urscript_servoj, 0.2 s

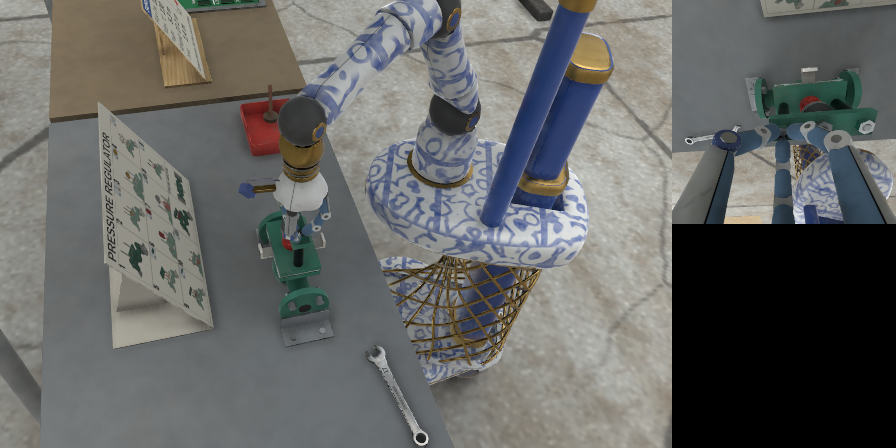R joints -51 23 6 84 -2 73 158, 334 399 225, 0 0 -100, -18 -98 0, 10, tips 0 -14 145, 12 6 145, -11 5 144. Torso joints 528. Base. Camera 222 1095 1063, 4 -65 -76, -99 -14 7
servoj([-0.8852, 0.3970, 0.1081, 1.4700, -0.0363, 1.2755, 2.7506])
rq_move(236)
set_thumb([0.000, -0.014, 0.145])
set_index([0.012, 0.006, 0.145])
set_middle([-0.011, 0.005, 0.144])
set_torso([0.528])
set_base([0.000, 0.000, 0.0000])

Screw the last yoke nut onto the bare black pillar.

servoj([-0.8237, 0.4048, 0.1918, 1.4724, -0.0719, 1.2733, 2.2883])
rq_move(210)
set_thumb([0.000, -0.021, 0.147])
set_index([0.018, 0.010, 0.146])
set_middle([-0.019, 0.011, 0.147])
set_base([0.000, 0.000, -0.0005])
